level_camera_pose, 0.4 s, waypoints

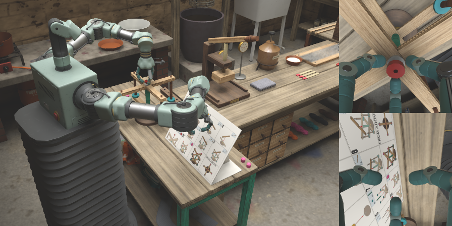R 119 968 1281, 0 100 -1, -99 0 11, 42, tips 0 -29 133, 25 14 133, -25 15 133. L -132 945 1718, 0 100 0, 43 0 -90, 35, tips 0 26 146, 22 -12 147, -22 -13 146. Base. Camera 1959, 0 56 83, 100 1 0
R530742570500600499401500511042t500500500i500500500m500500500 L467736680500600500543500410035t500500500i500500500m500500500 B500500500

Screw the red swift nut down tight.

L467736680500600500598500483035
